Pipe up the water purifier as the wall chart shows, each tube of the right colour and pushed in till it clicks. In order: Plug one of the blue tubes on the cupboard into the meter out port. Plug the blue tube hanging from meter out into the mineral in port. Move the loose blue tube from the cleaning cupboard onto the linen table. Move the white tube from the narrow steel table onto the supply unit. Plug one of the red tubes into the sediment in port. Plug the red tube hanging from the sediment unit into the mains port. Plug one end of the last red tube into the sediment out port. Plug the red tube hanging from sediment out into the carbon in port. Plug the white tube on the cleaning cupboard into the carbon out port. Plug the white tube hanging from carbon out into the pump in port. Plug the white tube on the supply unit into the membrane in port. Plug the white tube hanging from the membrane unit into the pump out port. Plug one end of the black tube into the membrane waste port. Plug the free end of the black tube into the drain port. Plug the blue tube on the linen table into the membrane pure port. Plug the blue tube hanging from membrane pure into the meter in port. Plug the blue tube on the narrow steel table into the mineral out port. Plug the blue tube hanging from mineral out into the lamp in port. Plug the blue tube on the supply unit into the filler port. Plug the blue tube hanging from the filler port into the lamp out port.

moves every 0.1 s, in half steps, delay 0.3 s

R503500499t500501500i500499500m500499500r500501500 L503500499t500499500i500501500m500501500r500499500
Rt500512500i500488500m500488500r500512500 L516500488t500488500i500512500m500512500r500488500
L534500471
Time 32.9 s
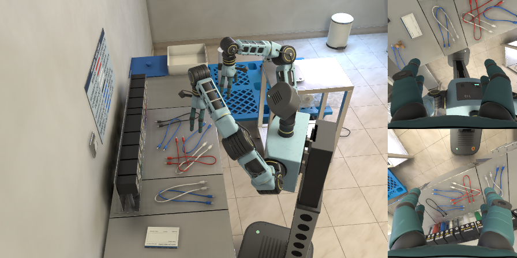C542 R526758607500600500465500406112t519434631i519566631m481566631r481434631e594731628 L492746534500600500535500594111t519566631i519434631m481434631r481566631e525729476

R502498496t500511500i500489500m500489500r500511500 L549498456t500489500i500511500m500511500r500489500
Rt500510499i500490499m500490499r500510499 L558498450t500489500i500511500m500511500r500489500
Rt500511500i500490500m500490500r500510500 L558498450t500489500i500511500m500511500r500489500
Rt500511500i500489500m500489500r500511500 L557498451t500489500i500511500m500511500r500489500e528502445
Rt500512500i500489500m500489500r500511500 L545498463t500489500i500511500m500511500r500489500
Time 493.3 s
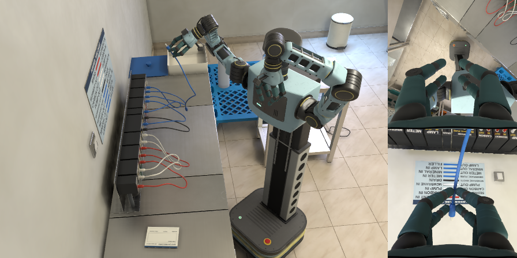C542 R460723643417554490512501401001t519496631i519513632m481513630r481488630e515750695 L557710521500600500436500577021t519519631i519481631m481481631r481519632e623693509

B461451500
B462454500
B464456500
B466458500
B469461500
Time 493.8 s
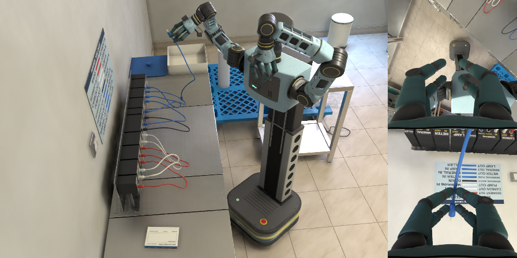C542 R459723680417554490512500401001t519496631i519513632m481513630r481488630e514750732 L556710558500600500436500577021t519519631i519481631m481481631r481519632e622693546

B471465500
B474468500
B477471500
B480474500
B482478500
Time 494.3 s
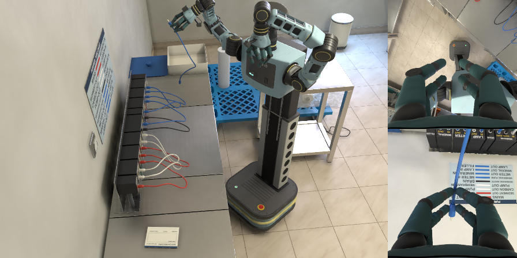C542 R459724708417554490512500401001t519496631i519514633m481513630r481488630e514750761 L556710586500600500436500577021t519519631i519481631m481481631r481519632e622693575

B485482500
B488486500
B492490500
B495494500
hold
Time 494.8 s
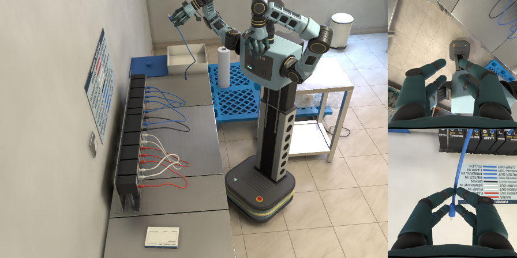C542 R459724724417554490512500401001t519496631i519514633m481513630r481488630e513750778 L556710602500600500436500577021t519519631i519481631m481481631r481519632e622693592

hold
hold
hold
hold
hold
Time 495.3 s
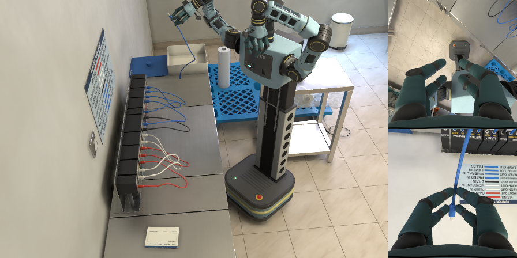C542 R459723726417554490512501401001t519497631i519514633m481513630r481488630e513750782 L556710604500600500436500577021t519519631i519481631m481481631r481519632e622693596

hold
hold
hold
hold
hold
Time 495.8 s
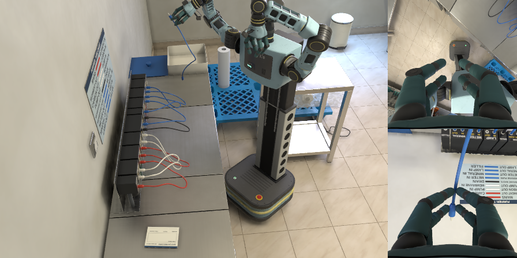C542 R459723727417554490512501401001t519497631i519514633m481513630r481488630e514750782 L556710604500600500436500577021t519519631i519481631m481481631r481519632e622693596

Rt500514493
hold
hold
R502524513502502492500e535500515
R501552528503502481500e563506526
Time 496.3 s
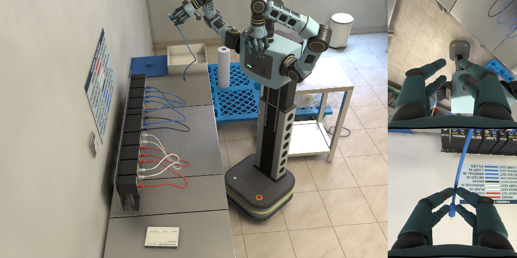C542 R459723726417554490512501401001t519497631i519515633m481513630r481488630e514750782 L556710604500600500436500577021t519519631i519481631m481481631r481519632e622693596

R500584546506504460500e572500526
R500604557507504442500e566486518
R497614563509504430500e558464511
R496620562510502423500e538458505
R495622554509500422500e518448496
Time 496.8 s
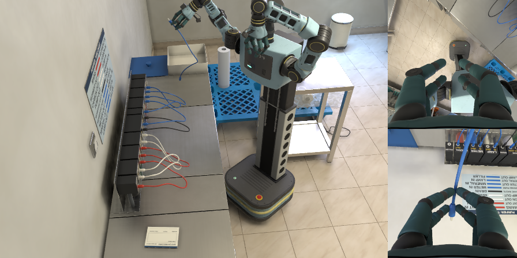C542 R458734732426567493510501401001t519497631i519515633m481513630r481488630e522750785 L556710604500600500436500577021t519519631i519481631m481481631r481519632e621693596

R496626544509500422500e487456491
R500630530509498422500e466452483
R503634515508496427500e445466479
R506638506506496448500e460482485
R509638500
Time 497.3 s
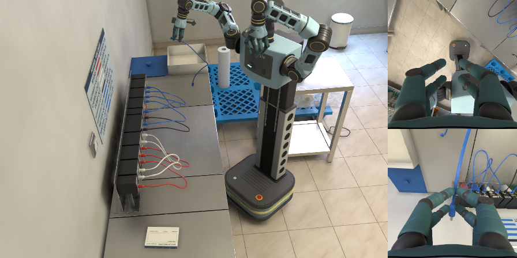C542 R458763744476597498511500401001t519497631i519514633m481513630r481488630e529741785 L556710604500600500436500577021t519519631i519481631m481481631r481519632e622693596

R512638500
R513636498500500500500
R494630490
R470624479
R438608463
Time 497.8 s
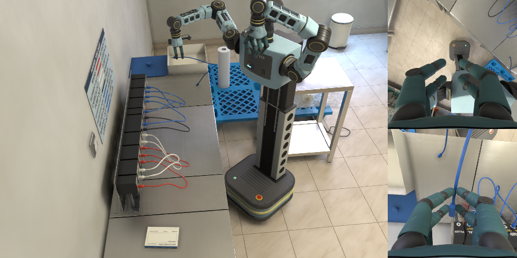C542 R459795746506600500512499401001t519497631i519514633m481513630r481488630e523737783 L555710604500600500436500577021t519519631i519481631m481481631r481519632e622693596

R412590452
R394566444
R387550444
R396534456
R413524472
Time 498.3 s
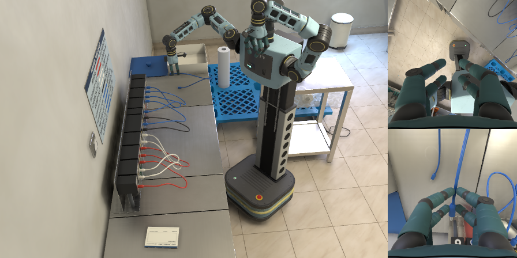C542 R448821740507600500512499401001t519497631i519514633m481513630r481488630e509743779 L556710604500600500436500577021t519519631i519481631m481481631r481519632e622693596

R446510486
hold
hold
hold
R501496498501500503500
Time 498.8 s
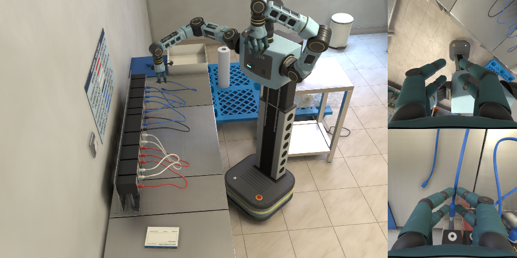C542 R428828733507600500512499401001t519497631i519514633m481513630r481488630e492755767 L556710604500600500436500577021t519519631i519481631m481481631r481519632e622693596

hold
hold
hold
hold
hold
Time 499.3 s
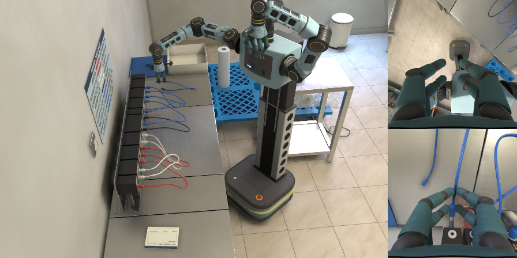C542 R428828733505600500512500401001t519497631i519514633m481513630r481488630e491756767 L556710604500600500436500577021t519519631i519481631m481481631r481519632e622693596

R503496499
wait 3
R492498498t499520488i500466480m500473485r500526486
R480496496500498500500t499524484i500460473m500467479r500532480
R470496492t499525484m500466478r500532479
R468496492501498498500
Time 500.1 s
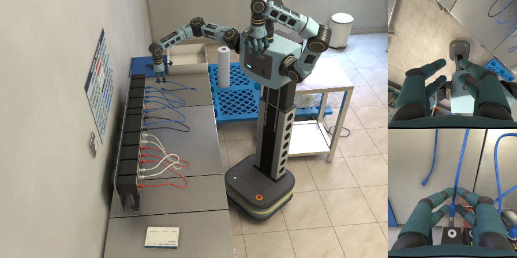C542 R427828733505600500512500401001t519497631i519514633m481513630r481488630e491756767 L556710604500600500436500577021t519519631i519481631m481481631r481519632e622693596

R467498493500498500500i500460473
R469498494500496500500
R472498496
R479496497
R483496498
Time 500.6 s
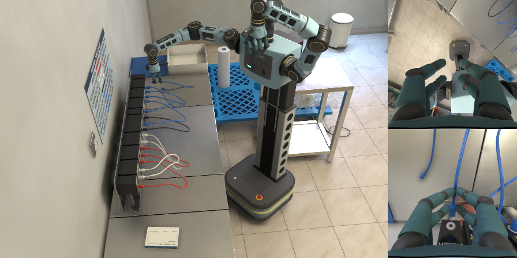C542 R420828732506600500514499401000t519497631i519514633m481512630r481489630e487759761 L556710604500600500436500577021t519519631i519481631m481481631r481519632e622693596

R485498498
R483498498
R481498497
R477498496
R477498496
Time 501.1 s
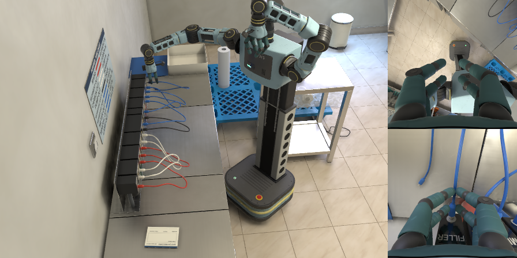C542 R415827732507600500515499401000t519497631i519514633m481512630r481489630e484761756 L556710604500600500436500577021t519519631i519481631m481481631r481519632e622693596

R480498498
hold
R496500498
R503500499
R503500499
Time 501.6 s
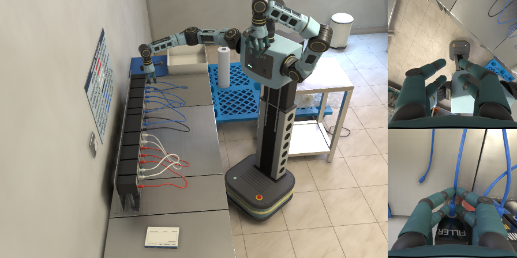C542 R412827731507600501515500401000t519497631i519514633m481512630r481489630e481763751 L557710604500600500436500577021t519519631i519481631m481481631r481519632e622693596

hold
hold
hold
Rt499521486i500464476m500469481r500529482
Rt499506494i500479488m500483491r500515492
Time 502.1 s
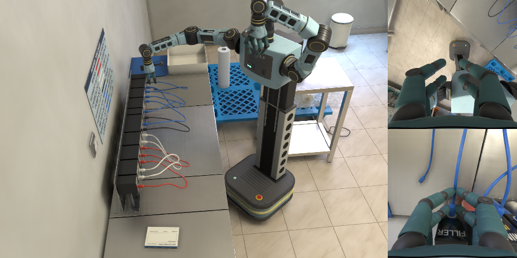C542 R413827731506600501515500401000t519497631i519514633m481512630r481489630e482763753 L556710604500600500436500577021t519519631i519481631m481481631r481519632e621693596

Rt499488500i500499497m500502499r500497500
Rt499482501i500508499m500509501r500491502
Rt499482501i500510499m500510501r500490501
R503498499t500489500r500491501
Rt500497500i500504500m500503500r500496500
hold
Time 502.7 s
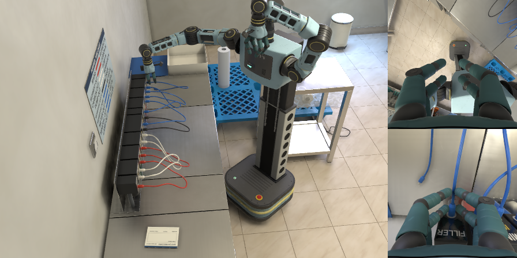C542 R412827731506600500515500401008t518488630i519513630m481515630r481485630e482763753 L556710604500600500436500577021t519519631i519481631m481481631r481519632e622693596

Rr500501500
hold
hold
hold
R509484500
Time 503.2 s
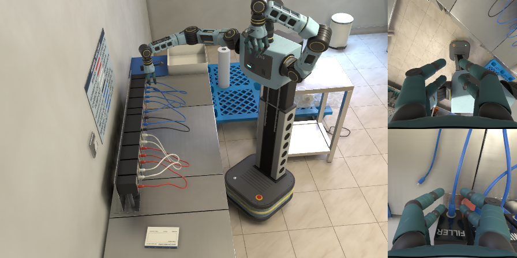C542 R412827731506600500515499401027t518478631i519522631m481521631r481478631e482763753 L556710604500600500436500577021t519519631i519481631m481481631r481519632e622693596

R518458501
R531438510499512502500
R542434523499530502500
R537452548500550504500
R519480577500564504500
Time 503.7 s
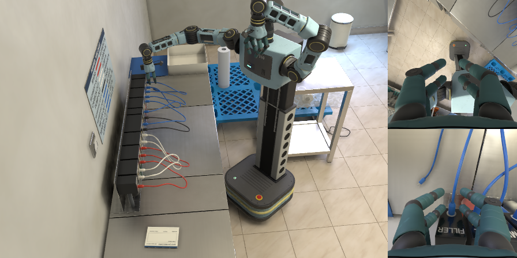C542 R413825731506600500515500401027t518478631i519522631m481521631r481479631e483761755 L556710604500600500436500577021t519519631i519481631m481481631r481519632e622693596

R500506598500574504500
R491522607502578505500
R490544593502566505500
R493572567503544504500
R498600537501524503500
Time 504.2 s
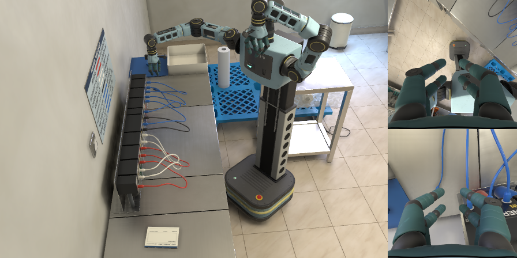C542 R419817743502600499477499403027t518478631i519522631m481521631r481479631e490755766 L556710604500600500436500577021t519519631i519481631m481481631r481519632e622693596

R501620514
R503618504
R503604499502500501500
R503574499e483526472
R505540498
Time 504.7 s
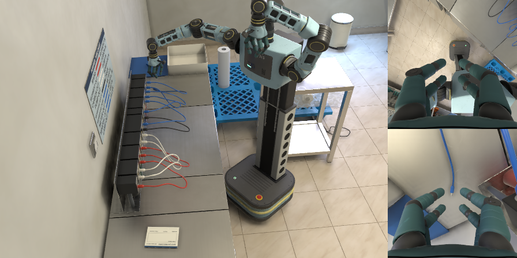C542 R417835757500600499446499416027t518478631i519522631m481521631r481479631e490758765 L556710604500600500436500577021t519519631i519481631m481481631r481519632e622693596

hold
hold
R503498499
hold
hold
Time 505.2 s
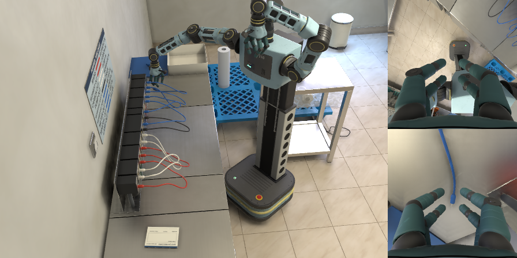C542 R417850758500600500446500416027t518478631i519522631m481521631r481479631e487763760 L556710604500600500436500577021t519519631i519481631m481481631r481519632e622693596

hold
hold
R498514499500508500500
R494534499500516500500
R492548498500520500500
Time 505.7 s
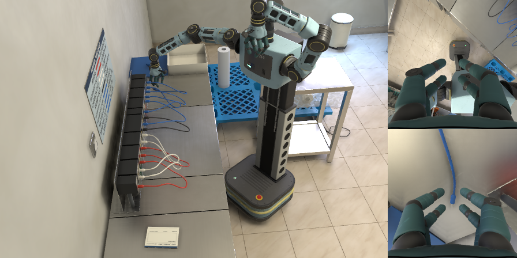C542 R417850758500600500446500416027t518478631i519522631m481521631r481479631e487763760 L556710604500600500436500577021t519519631i519481631m481481631r481519632e622693596

R495552497502516501500
R496552498502510501500
R500548500
R504532500
R504514500
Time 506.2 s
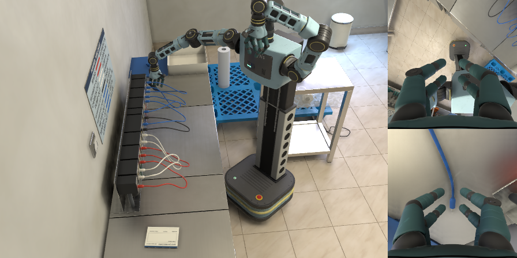C542 R415858757500600500438500421027t518478631i519522631m481521631r481479631e484769754 L556710604500600500436500577021t519519631i519481631m481481631r481519632e622693596

hold
Ri500499500
hold
Rt501507500i500493500m500493500r500507500
Rt501512500i500493501m500490498r500510498
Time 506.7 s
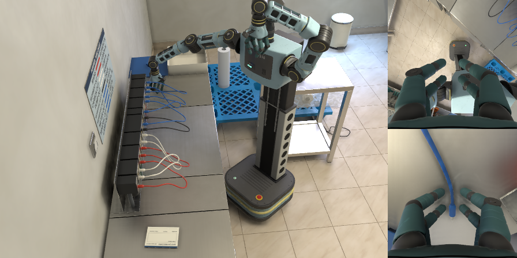C542 R415863757500600500436500423026t518479631i519522631m481521631r481479631e483774749 L556710604500600500436500577021t519519631i519481631m481481631r481519632e622693596

Rt501512501i500494501m500491499
Rt501512500m500494499
Rt501506500m500496499r500504499
Rt500499500m500495499r500505499
Rt499490500r500506499
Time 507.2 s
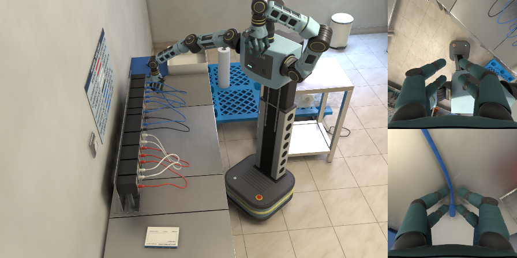C542 R415863757500600500436500423012t519488631i519517631m481514630r481486630e483774749 L556710604500600500436500577021t519519631i519481631m481481631r481519632e622693596

hold
Rt499490500
Rt499491500
Rt500492500
Rt500496501i500500501
